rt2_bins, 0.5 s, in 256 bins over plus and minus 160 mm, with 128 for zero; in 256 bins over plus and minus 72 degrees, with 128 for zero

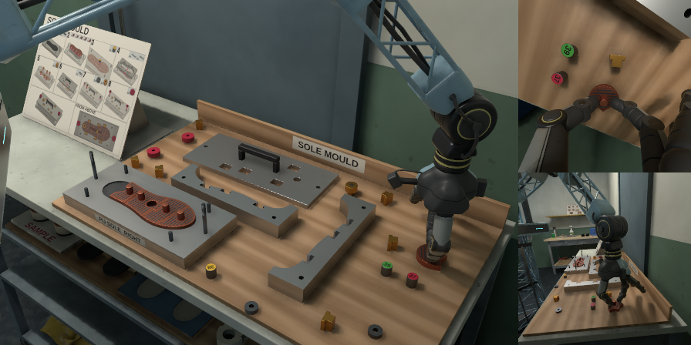R 874 3 50, 0 0 -100, 49 87 0, 20, tips 0 -23 176, 30 124 157, 0 20 178, -30 125 157. Base. Camera 314 -640 729, 26 79 -55, 95 -32 0

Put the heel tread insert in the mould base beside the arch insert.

0 128 128 127 128 128 128 255 128 133 127 128 127 129 128 121 126 128 127 129 128 128 128
